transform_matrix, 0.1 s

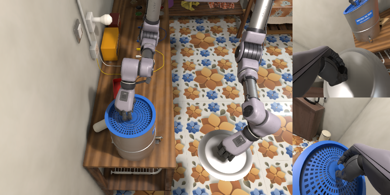R 488 -326 1032, 0 0 -100, 99 -16 0, 16, tips 15 30 125, 22 61 126, 5 60 125, -11 40 66, -27 38 60. L 600 99 976, 0 0 -100, -46 89 0, 25, tips 15 -26 124, 22 -65 126, 5 -67 126, -12 -59 122, -31 -60 109. Base. Camera 1018 -167 1923, -57 -9 -81, -10 99 -4
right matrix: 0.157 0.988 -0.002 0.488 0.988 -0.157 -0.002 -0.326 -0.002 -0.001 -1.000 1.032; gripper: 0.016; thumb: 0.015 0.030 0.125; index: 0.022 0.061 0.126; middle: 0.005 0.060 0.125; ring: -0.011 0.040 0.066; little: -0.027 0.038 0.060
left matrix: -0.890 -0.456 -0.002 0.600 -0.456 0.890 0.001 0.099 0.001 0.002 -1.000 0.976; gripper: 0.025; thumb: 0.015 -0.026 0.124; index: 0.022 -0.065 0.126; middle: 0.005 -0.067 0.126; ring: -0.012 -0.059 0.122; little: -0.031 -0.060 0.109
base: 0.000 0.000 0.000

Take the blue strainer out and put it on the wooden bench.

right matrix: 0.157 0.988 -0.001 0.488 0.988 -0.157 -0.002 -0.326 -0.002 -0.001 -1.000 1.032; gripper: 0.000; thumb: 0.020 0.067 0.107; index: 0.020 0.042 0.118; middle: 0.005 0.043 0.116; ring: -0.011 0.040 0.063; little: -0.027 0.038 0.057
left matrix: -0.890 -0.456 -0.001 0.600 -0.456 0.890 0.001 0.099 0.001 0.002 -1.000 0.977; gripper: 0.010; thumb: 0.018 -0.049 0.117; index: 0.021 -0.052 0.122; middle: 0.005 -0.055 0.121
